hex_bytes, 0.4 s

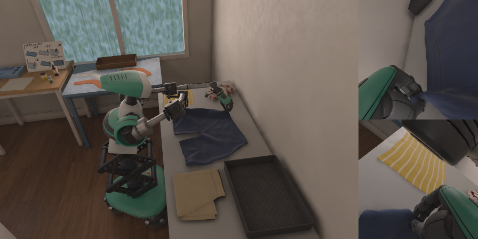R -50 1101 1525, 0 100 -1, -3 1 100, 0, tips 15 42 122, 21 57 125, 4 58 125, -13 52 122, -27 54 109. L 295 1116 1490, 23 97 5, -57 9 82, 0, tips 16 -44 122, 21 -59 125, 4 -58 125, -13 -55 121, -27 -57 110. Base. Camera 1173, -4 62 78, 100 6 0

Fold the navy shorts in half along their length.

7FF7FB7FF800800800FFF8008008008008008008008008008008008008008008008027FB7FF800800800FFF8008008008008008008008008008008008008008008008009F5801
